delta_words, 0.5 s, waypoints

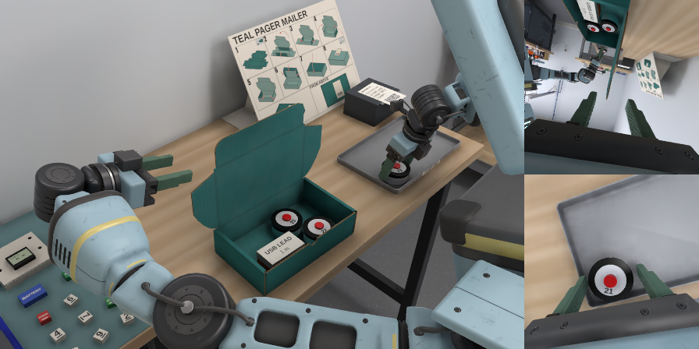R 334 792 1037, -17 96 21, 76 -1 65, 83. L -150 570 739, 74 25 63, -65 2 76, 50. Base. Camera 824, 0 62 79, 100 -1 0

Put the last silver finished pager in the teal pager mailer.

R down 2 tipaway 0 close 21 L up 1 near 1 tipaway 0 B500500500
